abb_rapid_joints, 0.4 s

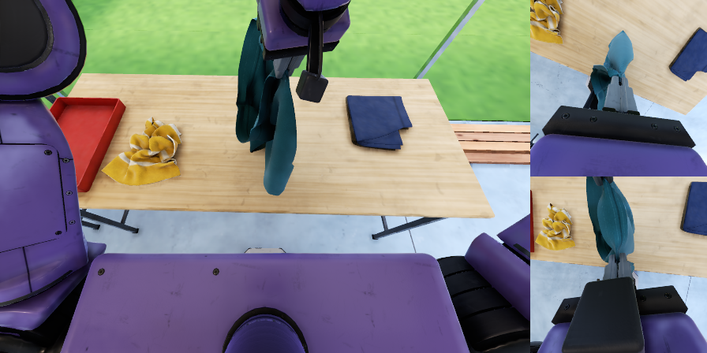R joints 145 32 78 112 -38 -94 93, 423 -31 515, 47 12 -87, 23 -97 -1, 6. L joints 142 -9 43 47 13 -115 -92, 552 -1 533, 12 3 -99, 23 -97 0, 4. Torso joints 839. Base. Head 0 64. Camera 112 0 733, 44 0 -90, 0 -100 0
T_ROB_R: MoveAbsJ [145.2,31.8,78.5,111.8,-38.1,-93.5,92.8], vmax, fine, tool0;
T_ROB_R: g_MoveTo 6.1;
T_ROB_L: MoveAbsJ [142.4,-8.7,42.7,47.4,13.3,-114.5,-92.4], vmax, fine, tool0;
T_ROB_L: g_MoveTo 3.7;
Set_torso [838.6];
Set_base [0.0,0.0,0.0];
Set_head [0.0,64.2];

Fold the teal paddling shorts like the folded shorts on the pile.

T_ROB_R: g_MoveTo 21.1;
T_ROB_L: MoveAbsJ [142.5,-8.7,42.7,47.5,13.3,-114.5,-92.3], vmax, fine, tool0;
T_ROB_L: g_MoveTo 5.3;
Set_head [0.0,64.1];
